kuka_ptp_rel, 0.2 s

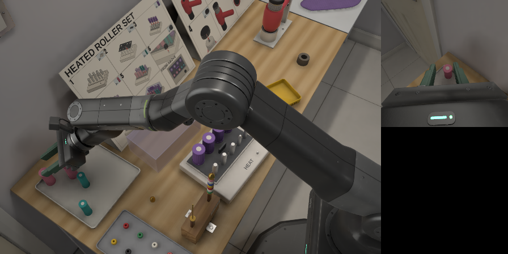R joints 3 66 49 64 31 100, 869 36 109, 70 43 -57, 52 -86 -1, 40. Torso joints 468. Base. Camera 382 358 943, 15 -53 -83, -96 -27 0

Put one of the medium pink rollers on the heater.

PTP_REL {A1 -0.23, A2 1.92, A3 -2.05, A4 -0.22, A5 -0.14, A6 0.37}
